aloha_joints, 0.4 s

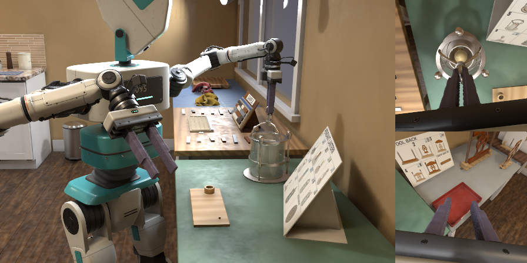R joints 92 65 -74 122 -124 79 61, 562 -292 342, 76 -6 -64, -7 -100 0, 42. L joints 54 108 -41 97 -77 103 43, 280 584 295, 0 0 -100, 75 -67 0, 7. Torso joints 397. Base. Camera 1220 -905 682, -65 71 -27, 74 67 1
[0.939, 1.888, -0.710, 1.694, -1.347, 1.793, 0.756, 0.06, 1.599, 1.139, -1.291, 2.137, -2.158, 1.387, 1.067, 0.33, 0.397, 0.000, 0.000, 0.000]

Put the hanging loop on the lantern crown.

[0.936, 1.895, -0.737, 1.699, -1.345, 1.765, 0.750, 0.00, 1.600, 1.138, -1.291, 2.136, -2.158, 1.388, 1.068, 0.33, 0.396, 0.000, 0.000, 0.000]
